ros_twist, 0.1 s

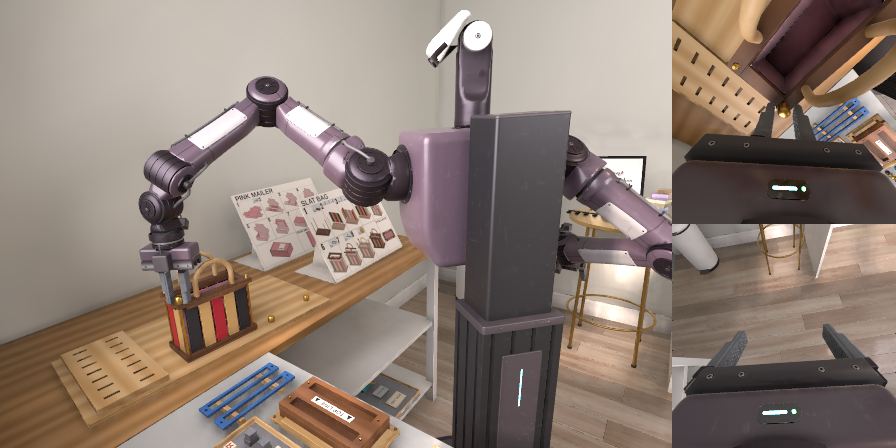R 322 -477 -5, 40 -55 -73, -81 -59 0, 110. L 95 653 169, 0 0 -100, -25 -97 0, 26. Base. Camera -743 419 542, 95 -14 -27, -16 -98 -6

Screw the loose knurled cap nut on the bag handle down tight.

right_twist: {linear: {x: 0.000, y: 0.000, z: 0.000}, angular: {x: 0.00, y: 0.00, z: 0.00}}
right_gripper: {position: 0.110}
left_twist: {linear: {x: 0.000, y: 0.000, z: 0.000}, angular: {x: 0.04, y: -0.01, z: 2.16}}
left_gripper: {position: 0.026}
cmd_vel: {linear: {x: 0.000, y: 0.000}, angular: {z: 0.00}}
